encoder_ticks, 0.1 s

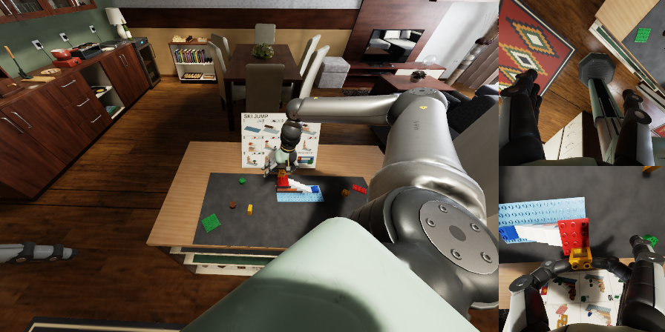R joints 100 71 -115 103 -73 0 64, 458 -438 130, 1 2 -100, 54 84 2, 25, tips 0 -23 128, 23 79 145, 0 20 130, -23 84 143. L joints -10 135 41 137 -66 45 -102, 351 250 418, 0 -1 -100, 0 -100 1, 126, tips 0 76 145, 23 -74 147, 0 -74 147, -23 -74 147. Torso joints 817. Base. Head -33 48. Camera 120 -43 722, 56 -36 -74, -54 -84 0
3182,2861,735,3223,1222,2047,2772,25,0,-23,128,23,79,145,0,20,130,-23,84,143,1934,3579,2511,3604,1297,2564,884,126,0,76,145,23,-74,147,0,-74,147,-23,-74,147,817,0,0,2048,1676,2592

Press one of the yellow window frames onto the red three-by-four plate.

3179,2861,734,3221,1224,2047,2771,11,0,-6,119,23,79,145,0,-7,114,-23,88,141,1933,3580,2512,3604,1297,2564,884,126,0,76,145,23,-74,147,0,-74,147,-23,-74,147,817,0,0,2048,1677,2592
